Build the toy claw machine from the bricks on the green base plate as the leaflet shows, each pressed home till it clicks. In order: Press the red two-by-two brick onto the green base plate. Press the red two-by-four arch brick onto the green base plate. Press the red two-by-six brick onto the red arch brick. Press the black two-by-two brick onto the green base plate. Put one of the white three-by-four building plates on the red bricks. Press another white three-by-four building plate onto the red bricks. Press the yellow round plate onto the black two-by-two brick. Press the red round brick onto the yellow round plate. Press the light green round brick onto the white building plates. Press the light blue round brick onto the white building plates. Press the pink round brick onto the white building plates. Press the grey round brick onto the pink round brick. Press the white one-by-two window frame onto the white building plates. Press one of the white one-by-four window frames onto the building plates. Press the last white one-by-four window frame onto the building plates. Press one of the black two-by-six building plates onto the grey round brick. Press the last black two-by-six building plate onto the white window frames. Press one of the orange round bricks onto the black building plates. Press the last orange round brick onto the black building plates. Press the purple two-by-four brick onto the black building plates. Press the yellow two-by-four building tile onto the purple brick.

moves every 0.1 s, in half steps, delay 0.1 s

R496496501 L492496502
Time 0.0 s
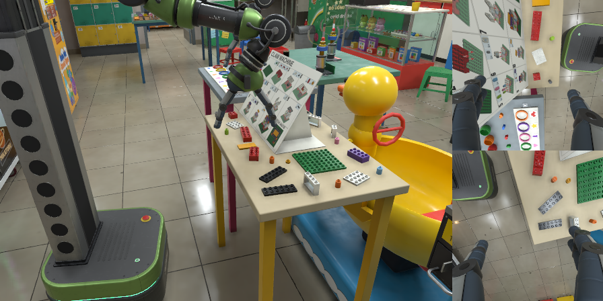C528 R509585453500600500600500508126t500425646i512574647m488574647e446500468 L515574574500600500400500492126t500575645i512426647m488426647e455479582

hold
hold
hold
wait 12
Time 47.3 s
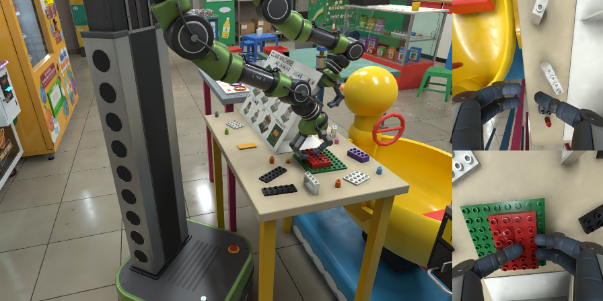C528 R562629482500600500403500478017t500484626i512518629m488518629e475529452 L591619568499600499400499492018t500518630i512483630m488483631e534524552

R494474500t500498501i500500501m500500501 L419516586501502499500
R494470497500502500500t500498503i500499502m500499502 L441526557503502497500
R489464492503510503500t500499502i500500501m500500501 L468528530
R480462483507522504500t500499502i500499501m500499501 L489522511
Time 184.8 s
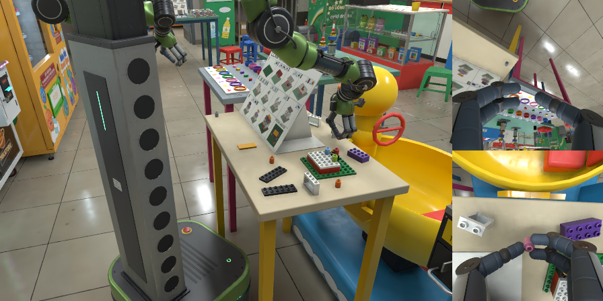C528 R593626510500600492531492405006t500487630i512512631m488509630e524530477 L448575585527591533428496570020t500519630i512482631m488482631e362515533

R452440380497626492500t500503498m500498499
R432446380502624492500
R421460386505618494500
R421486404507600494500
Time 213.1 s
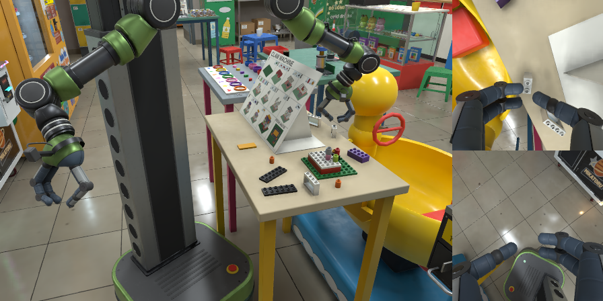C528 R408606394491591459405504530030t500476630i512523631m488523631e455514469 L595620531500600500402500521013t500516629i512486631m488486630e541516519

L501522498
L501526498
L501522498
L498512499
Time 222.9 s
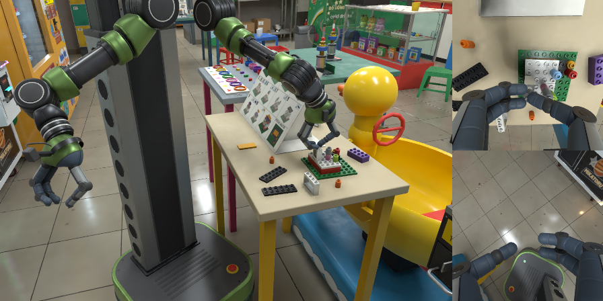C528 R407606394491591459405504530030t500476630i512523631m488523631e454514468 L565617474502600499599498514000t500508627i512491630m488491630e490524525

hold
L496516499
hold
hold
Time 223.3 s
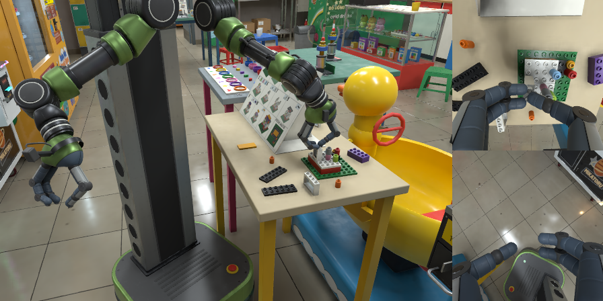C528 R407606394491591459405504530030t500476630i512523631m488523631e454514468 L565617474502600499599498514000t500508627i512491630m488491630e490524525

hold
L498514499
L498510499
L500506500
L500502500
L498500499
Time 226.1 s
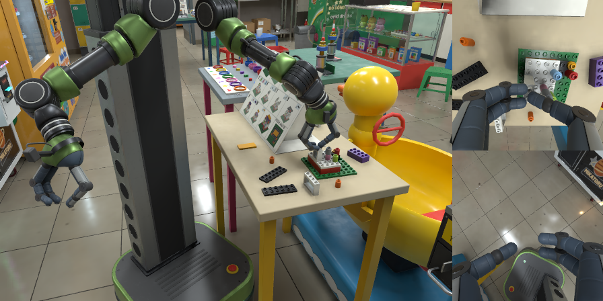C528 R407606394491591459405504530030t500476630i512523631m488523631e455514469 L565618474501600500599499517000t500508628i512491630m488492631e491524524

L496510500
L497510501
L501510503
hold
hold
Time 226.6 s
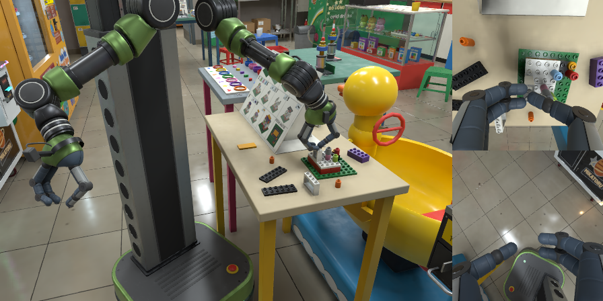C528 R407606394491591459405504530030t500476630i512523631m488523631e455514469 L565618474501600500599499517000t500508628i512491630m488491630e491524524

L499510502
L497510501
hold
hold
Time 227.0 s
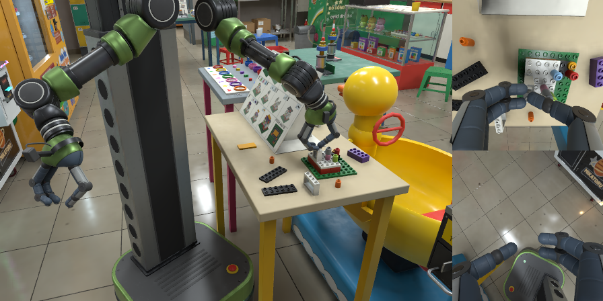C528 R407606394491591459405504530030t500476630i512523631m488523631e454514468 L565618474501600500599499517000t500508628i512491630m488491630e491524524

hold
L499510502
L502510501
hold
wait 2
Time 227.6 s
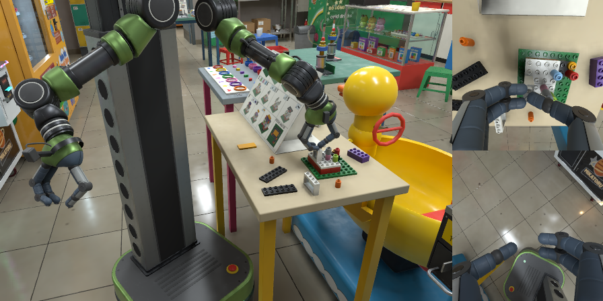C528 R407606394491591459405504530030t500476630i512523631m488523631e455514469 L565618474501600500599499517000t500508628i512491630m488491630e491524524

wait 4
L499506502t500496498i500503499m500504499
L500504500t500499500i500501500m500501500
L500502500t500502500i500498500m500498500
L500498500t500503500i500497500m500497500
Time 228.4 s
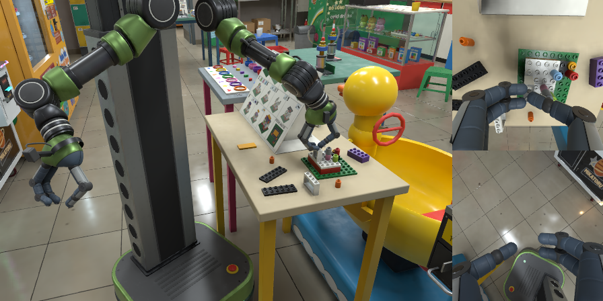C528 R407606394491591459405504530030t500476630i512523631m488523631e455514469 L565618474501600500599499517000t500508628i512491630m488491630e491524524

L499494502t500505500i500495500m500495500
L499488502
L497480501t500503501
L496472499t500502501
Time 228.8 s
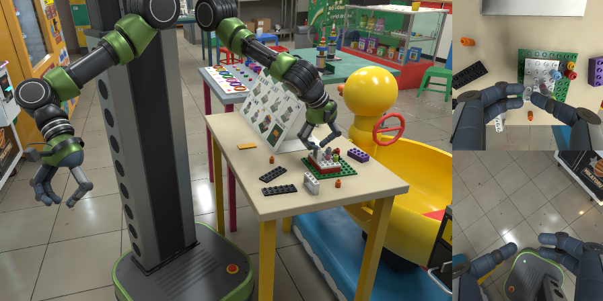C528 R408606394491591459405504530030t500476630i512523631m488523631e455514469 L565617474501600500599499517009t500513628i512487630m488487630e491524524

L492464488498498499500t500502501
L484462470496498499500
L471478437494496500500t500501501
L459498407492496499500
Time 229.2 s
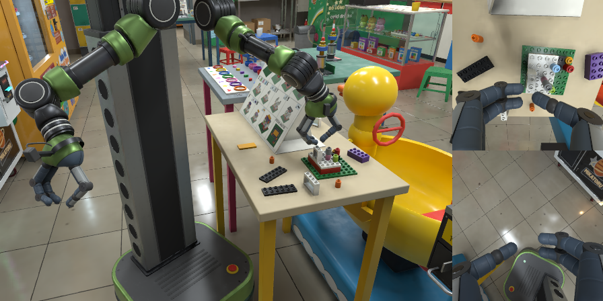C528 R407606394491591459405504530030t500476630i512523631m488523631e455514469 L563611471501600499598499518012t500515629i512486630m488486630e490524526

L456514384496492500500
L455526379501492503500
L465534403505492504500
L477538437507494505500
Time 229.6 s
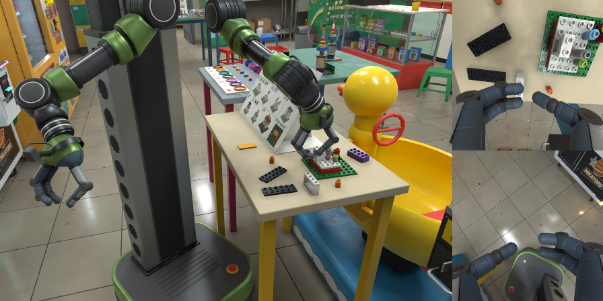C528 R407606394491591459405504530030t500476630i512523631m488523631e455514469 L555615449501600498597499523012t500515629i512486630m488486630e500525516

L488534470
L495524490502498501500
L498514499
hold
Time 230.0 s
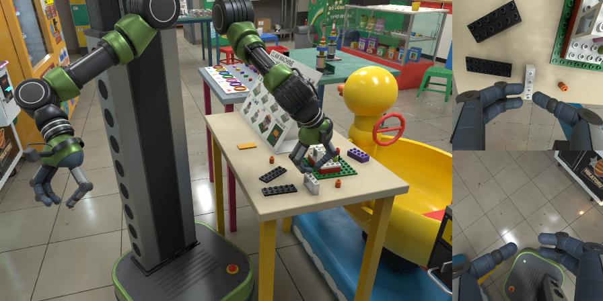C528 R407606393491591459405504530030t500476630i512523631m488523631e455514468 L554620445500600500597500525012t500515629i512486630m488486630e503525510

hold
hold
hold
hold
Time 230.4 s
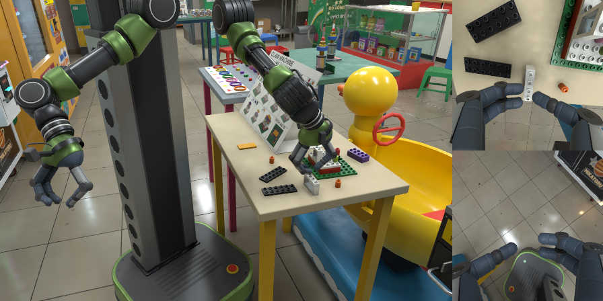C528 R407606394491591459405504530030t500476630i512523631m488523631e455514469 L554620445500600500597500525012t500515629i512486630m488486630e503525510

hold
L497512501
L497522501500498500500
L497526501
L500520500
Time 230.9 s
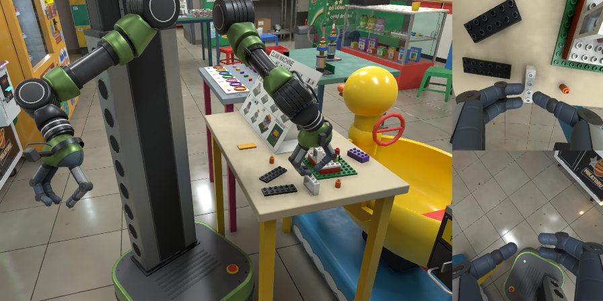C528 R407606394491591459405504530030t500476630i512523631m488523631e455514469 L554623445500600500597500525012t500515629i512486630m488486630e504525509

L499512502
L499506502
hold
Lt500496500i500504500m500504500
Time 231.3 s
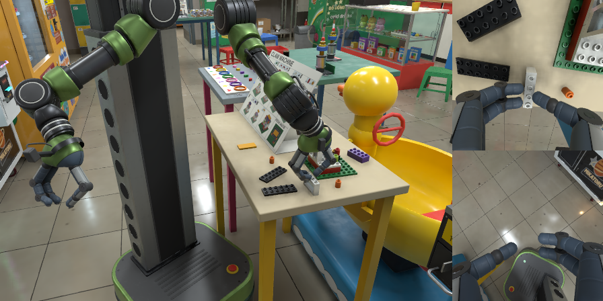C528 R407606393491591459405504530030t500476630i512523631m488523631e455514469 L554625445500600500597500525012t500515629i512486630m488486630e504525508

Lt500498499i500501500m500501500
Lt500497500i500502500m500503500
Lt500498499
Lt500495497i500504498m500504498
Lt500499500i500501500m500501500
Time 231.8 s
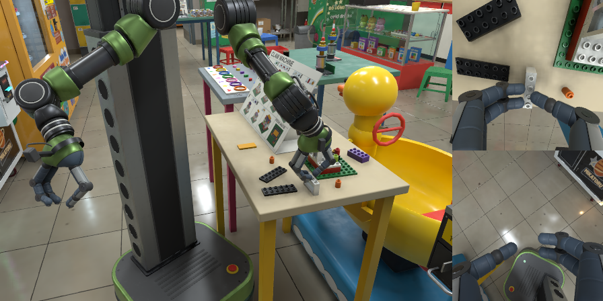C528 R407606393491591459405504530030t500476630i512523631m488523631e455514469 L554625445500600500597500525005t500511629i512488630m488489630e504525508

Lt500497499i500502499m500502499
L497502501t500502502i500500501m500499501
L497506501
hold
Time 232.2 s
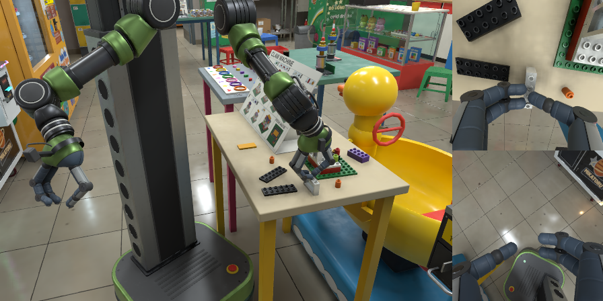C528 R407606394491591459405504530030t500476630i512523631m488523631e455514469 L554625445500600500597500525002t500509628i512490630m488491630e504525508

hold
hold
Lt500496500i500505500m500505500
hold
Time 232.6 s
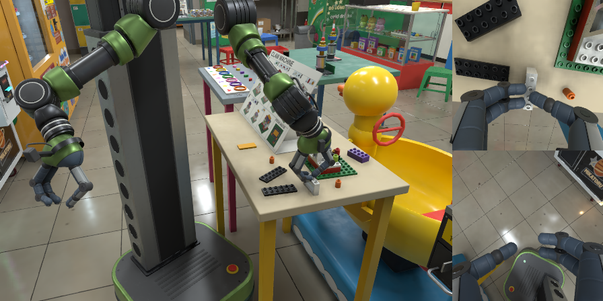C528 R407606394491591459405504530030t500476630i512523631m488523631e455514469 L554626445500600500597500525002t500510629i512491630m488491630e505525507

Lt500496500i500505500m500505500
Lt500499499i500501499m500501499
Lt500496497i500502498m500503498
Lt500493494i500505496m500505496
Lt500492494
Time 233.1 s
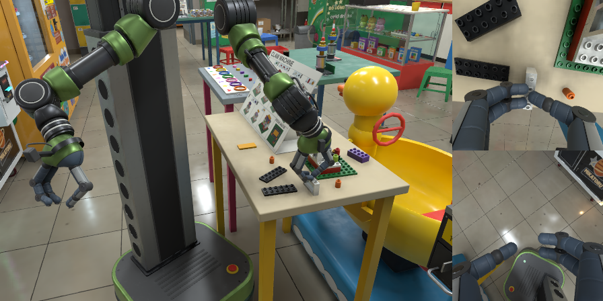C528 R407606394491591459405504530030t500476630i512523631m488523631e455514469 L554626445500600500597500525000t500509629i512493631m488493631e505525507

L500498500t500492495
Lm500506497
hold
Lt500493496m500505497
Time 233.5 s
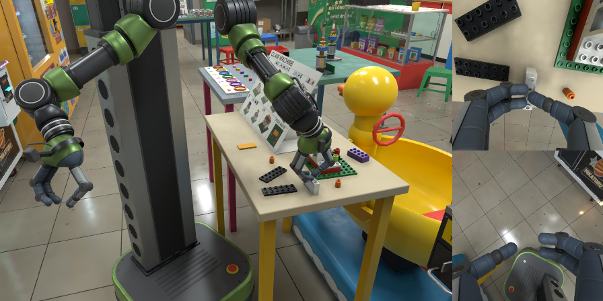C528 R407606393491591459405504530030t500476630i512523631m488523631e455514469 L554626445500600500597500525000t500509629i512493630m488492631e505525507

Lt500494497i500504498m500504498
hold
hold
hold
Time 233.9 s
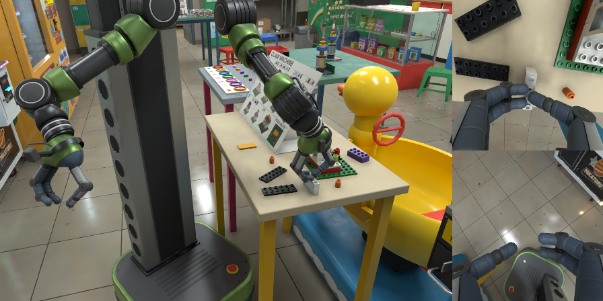C528 R407606394491591459405504530030t500476630i512523631m488523631e455514469 L554626445500600500597500525000t500509629i512493631m488492631e505525507

L497496501
L497494501
L497490501
L499484504
L500470506497496501500
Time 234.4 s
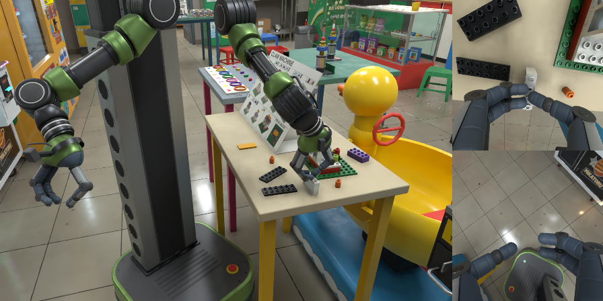C528 R407606393491591459405504530030t500476630i512523631m488523631e455514469 L554624445500600500597500525000t500509629i512493631m488492631e504525508

L500456515494488500500
L504442538486466499500
L508430561479442498500
L517420588477414499500t500494496
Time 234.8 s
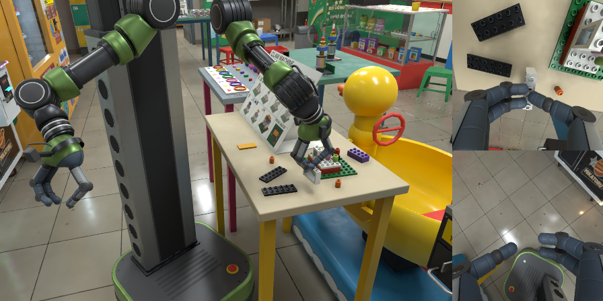C528 R407606393491591459405504530030t500476630i512523631m488523631e455514468 L555615451501600493591502542000t500509629i512493631m488492631e500525517

L525416605478392500500t500493495i500505497m500505497
L536428611488380502500t500492495m500506497
L541446609500376506500i500506497
L544468601512380513500
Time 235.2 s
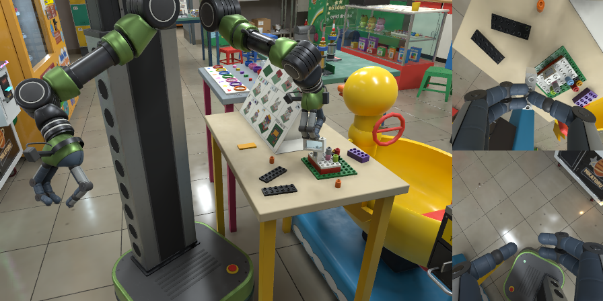C528 R407606394491591459405504530030t500476630i512523631m488523631e455514469 L561602469508599486543509590000t500509629i512493631m488492631e493525524

L544488590519390518500
L541508572521412519500
L533522554519436516500
L520526531513462510500
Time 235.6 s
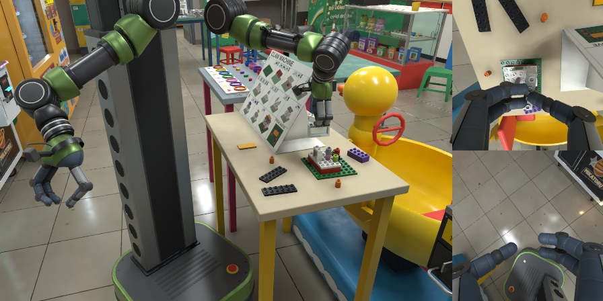C528 R407606393491591459405504530030t500476630i512523631m488523631e455514468 L567602482503600498491502600000t500509629i512493631m488492631e498525517

L507522516t500493495i500505497m500505497
L500514506t500494496i500504498
hold
hold
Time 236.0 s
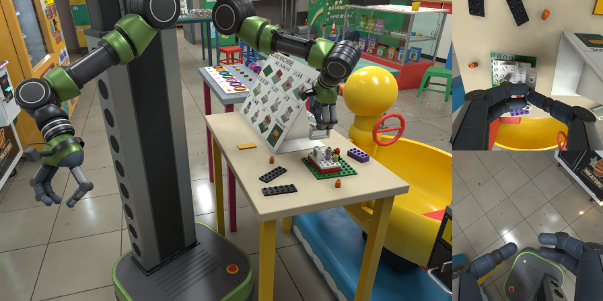C528 R408606394491591459405504530030t500476630i512523631m488523631e455514468 L569605485500600503479497598000t500509629i512493631m488492631e504525513

Lm500504498
hold
hold
hold
L500500500
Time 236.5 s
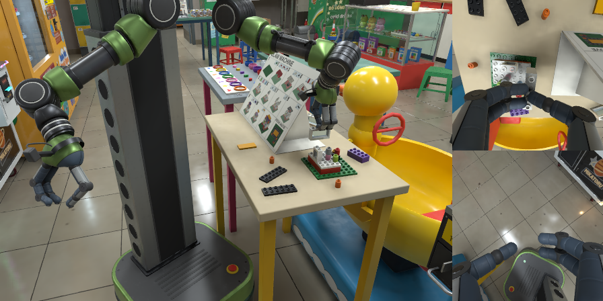C528 R408606394491591459405504530030t500476630i512523631m488523631e455514469 L569605485500600503480497598000t500509629i512493631m488492631e504525513

L503504499
L503518499
L500534500
L499546502
L499548502
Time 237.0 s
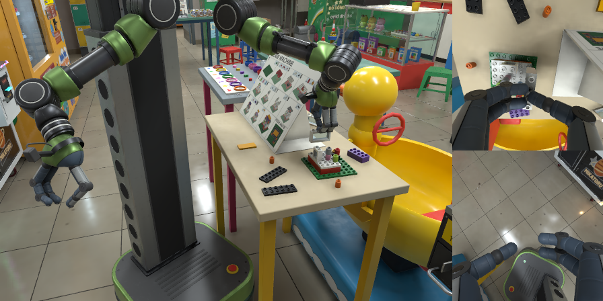C528 R407606394491591459405504530030t500476630i512523631m488523631e455514469 L569608485500600503480497598000t500509629i512493631m488492631e505525512

L498538499
L498524499
L499514497
L498510499
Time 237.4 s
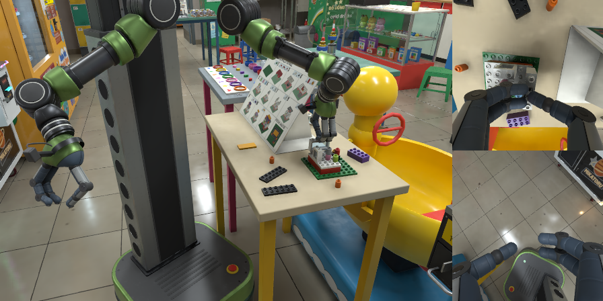C528 R408606394491591459405504530030t500476630i512523631m488523631e455514469 L569616485500600503480497598000t500509629i512493631m488492631e508525510

hold
hold
L497502501t500493496m500505497
Li500505497
Lt500492495i500506497m500506496
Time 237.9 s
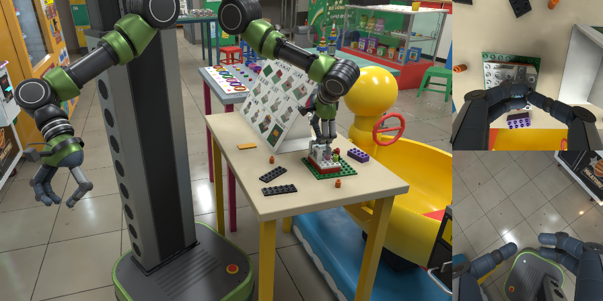C528 R407606394491591459405504530030t500476630i512523631m488523631e455514469 L569617484500600503480497598000t500509629i512493631m488492631e508525510

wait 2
L498498499
L497494497
hold
L498496499500498500500t500494497i500504498m500504498
L499502502
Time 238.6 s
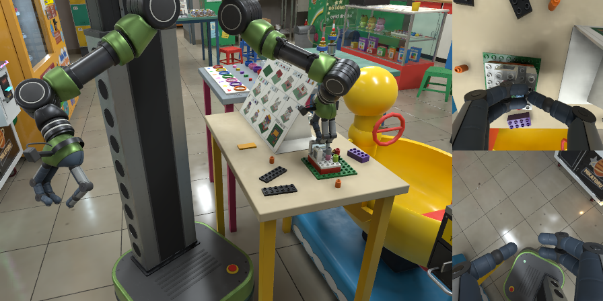C528 R408606394491591459405504530030t500476630i512523631m488523631e455514469 L569616484500600503479497598000t500509629i512493631m488492631e508525510

L499506502
L498510499t500494496
L498514499
L498518499m500505497
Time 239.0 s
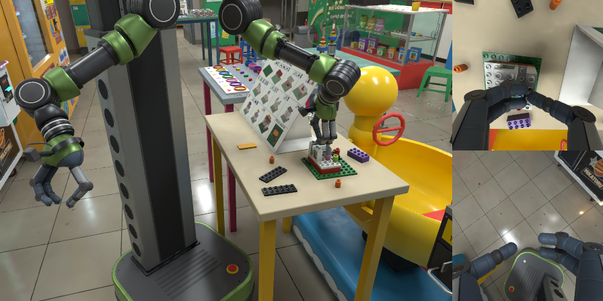C528 R407606394491591459405504530030t500476630i512523631m488523631e455514469 L570617484500600503479497598000t500509629i512492631m488492631e509525509

L498522499t500493496i500505497
Li500506497m500506497
hold
L497516501t500492497
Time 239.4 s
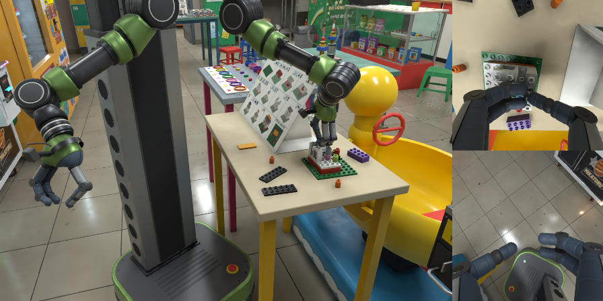C528 R407606394491591459405504530030t500476630i512523631m488523631e454514468 L570618484500600503479497598000t500509627i512492630m488492630e510525508

L496516505
hold
hold
L497516501
hold
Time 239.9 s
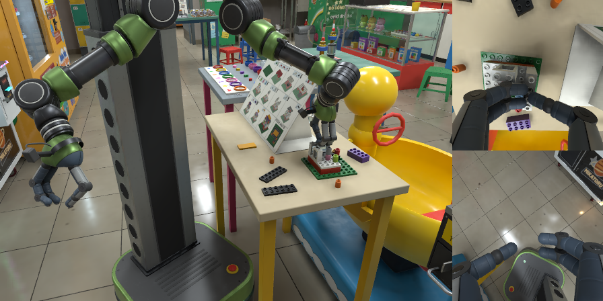C528 R407606394491591459405504530030t500476630i512523631m488523631e454514468 L569618484500600503479497598000t500509627i512492630m488492630e510525509

L498516499
hold
hold
L497516501
L497516503
L496516505
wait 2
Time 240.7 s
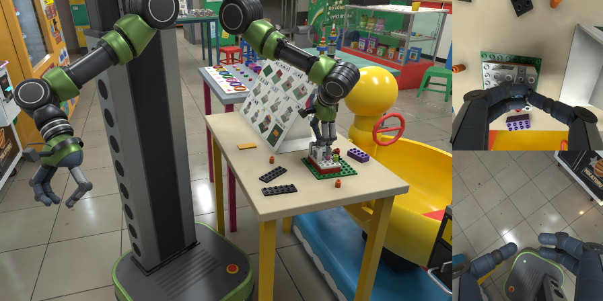C528 R407606394491591459405504530030t500476630i512523631m488523631e455514469 L569618484500600503479497598000t500509627i512492630m488492630e510525509

hold
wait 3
L497510501t500496499i500503499m500503499
L498506499t500499500i500501500m500501500
L498502499t500502500i500498500m500499500
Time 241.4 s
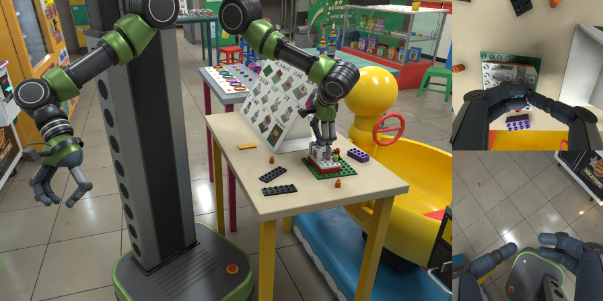C528 R407606394491591459405504530030t500476630i512523631m488523631e455514469 L569618484500600503479497598000t500509628i512492630m488492630e509525509

L497498501t500503500i500497500m500497500
L497492501t500504500i500495500m500495500
L497486501
L497478501t500502501i500496500m500496500
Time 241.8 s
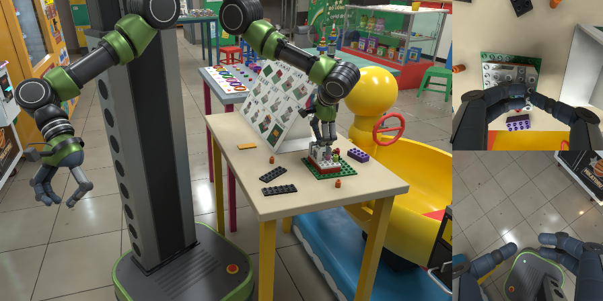C528 R408606394491591459405504530030t500476630i512523631m488523631e455514469 L569618484500600503479497598006t500513627i512489630m488489630e509525509

L499472502
L512464509499490502500t500501502i500498501
L529460520497476503500t500501501
L557466540493450502500
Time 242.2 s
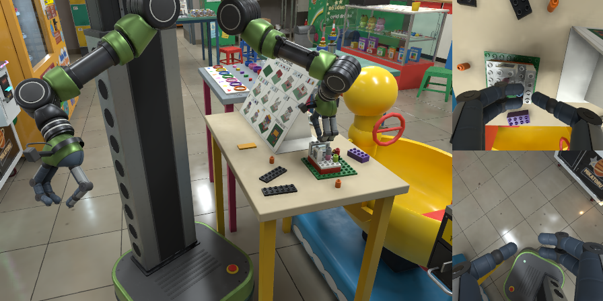C528 R407606394491591459405504530030t500476630i512523631m488523631e455514469 L570614485499600503477497597011t500514629i512486630m488486630e508525510

L578478563491428501500t500501500
L588490593490410498500
L582498618491398494500
L559506639495394491500
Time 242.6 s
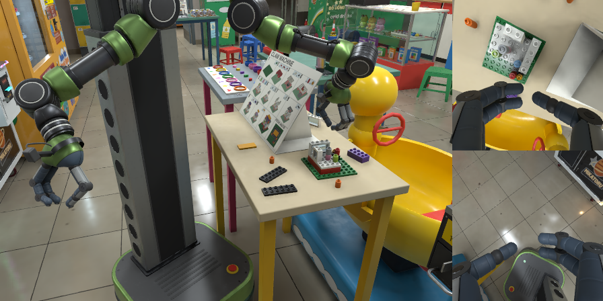C528 R408606393491591459405504530030t500476630i512523631m488523631e455514468 L584609497499600496436503577012t500515629i512486631m488486630e519523510

L531514652498392488500
L500520657502394490500
L483522659505394493500
L471520656504392501500
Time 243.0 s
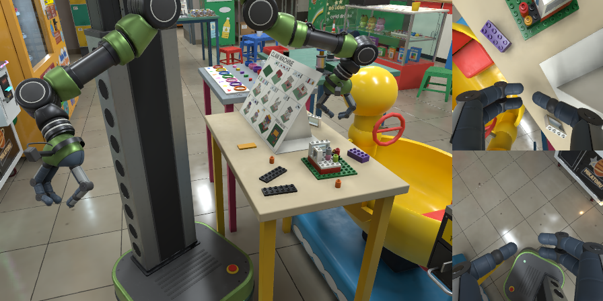C528 R408605394491591459405504530030t500476630i512523631m488523631e455514468 L590612524508600497403508521012t500515629i512486631m488486630e522523517

L470518654502390505500
L469516645500394511500
L471514628497404514500
L477520592496430511500
